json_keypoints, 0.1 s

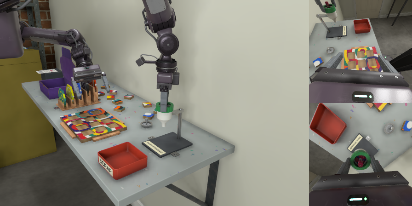R 520 -244 166, 1 1 -100, 67 74 1, 60. L 383 52 148, -7 -77 -64, -98 16 -8, 110. Camera 28 -866 474, 55 76 -36, 82 -58 3
{"right": {"points": [519.3, -245.5, 285.6, 493.4, -273.7, 165.0, 546.9, -214.8, 166.1]}, "left": {"points": [391.4, 143.8, 223.9, 319.0, 61.8, 142.2, 446.9, 41.3, 152.9]}}

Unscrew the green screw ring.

{"right": {"points": [519.2, -244.8, 284.8, 489.8, -278.0, 164.6, 549.0, -210.8, 164.9]}, "left": {"points": [391.3, 143.4, 223.8, 319.0, 61.4, 142.0, 447.0, 40.9, 152.8]}}
